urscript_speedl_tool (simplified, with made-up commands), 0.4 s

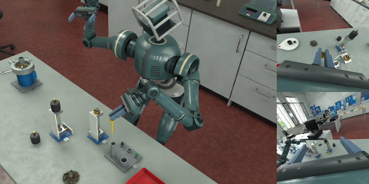R -287 702 1514, -23 8 -97, -96 11 24, 110. L -70 887 951, -80 54 -27, -33 0 94, 11. Base. Camera 1151, 3 62 79, 100 -5 0

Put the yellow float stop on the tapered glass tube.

right: speedl(in_tool([0.000, 0.000, 0.000, 0.00, 0.00, 0.00]), a=5)
right: rq_move(0)
left: speedl(in_tool([0.122, 0.162, -0.025, -0.10, -0.01, 0.06]), a=5)
left: rq_move(240)
set_base([0.000, 0.000, 0.000])
